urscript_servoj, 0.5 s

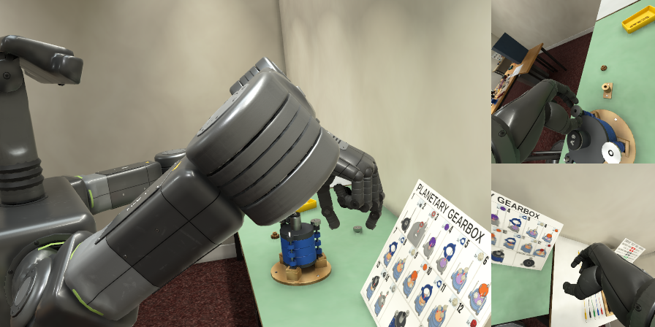R joints 143 45 -112 116 -88 102 -74, 415 -240 353, 0 0 -100, 70 -71 0, 21, tips 15 22 124, 15 72 126, 6 44 74, -10 40 66, -22 39 59. L joints 90 19 -87 37 56 -111 121, 614 340 142, 0 0 -100, 33 -94 0, 27, tips 15 -26 125, 24 -68 125, 6 -68 125, -10 -40 66, -21 -39 59. Torso joints 292. Base. Camera 1 -808 628, 40 88 -24, 89 -44 -12
servoj([2.4939, 0.7856, -1.9510, 2.0278, -1.5353, 1.7770, -1.2919]) # right
rq_move(198) # right
set_thumb([0.015, 0.022, 0.124]) # right
set_index([0.015, 0.072, 0.126]) # right
set_middle([0.006, 0.044, 0.074]) # right
set_ring([-0.010, 0.040, 0.066]) # right
set_little([-0.022, 0.039, 0.059]) # right
servoj([1.5737, 0.3318, -1.5166, 0.6451, 0.9761, -1.9372, 2.1202]) # left
rq_move(183) # left
set_thumb([0.015, -0.026, 0.125]) # left
set_index([0.024, -0.068, 0.125]) # left
set_middle([0.006, -0.068, 0.125]) # left
set_ring([-0.010, -0.040, 0.066]) # left
set_little([-0.021, -0.039, 0.059]) # left
set_torso([0.292])
set_base([0.000, 0.000, 0.0000])

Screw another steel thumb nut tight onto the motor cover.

set_thumb([0.015, 0.021, 0.124]) # right
set_index([0.015, 0.071, 0.126]) # right
set_little([-0.021, 0.039, 0.059]) # right
servoj([1.5724, 0.3665, -1.5191, 0.7201, 0.9697, -1.9261, 2.0955]) # left
rq_move(238) # left
set_thumb([0.015, -0.033, 0.124]) # left
set_index([0.024, -0.063, 0.125]) # left
set_middle([0.006, -0.062, 0.125]) # left
set_ring([-0.010, -0.040, 0.065]) # left
set_base([0.000, 0.000, -0.0002])
